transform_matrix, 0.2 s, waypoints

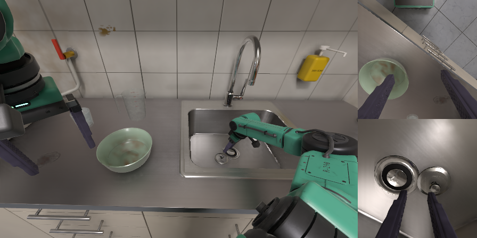R 397 -581 64, 24 0 -97, -1 100 0, 35. L 390 17 448, 17 2 -99, -10 99 0, 80. Camera 123 -54 656, 65 -47 -59, -59 -81 0
right matrix: -0.970 -0.011 0.245 0.397 -0.012 1.000 0.000 -0.581 -0.245 -0.003 -0.970 0.064; gripper: 0.035
left matrix: -0.981 -0.103 0.167 0.390 -0.101 0.995 0.020 0.017 -0.168 0.003 -0.986 0.448; gripper: 0.080

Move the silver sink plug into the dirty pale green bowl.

right matrix: -0.969 -0.005 0.247 0.401 -0.003 1.000 0.006 -0.555 -0.247 0.005 -0.969 0.060
left matrix: -0.981 -0.103 0.167 0.390 -0.101 0.995 0.020 0.017 -0.168 0.002 -0.986 0.448
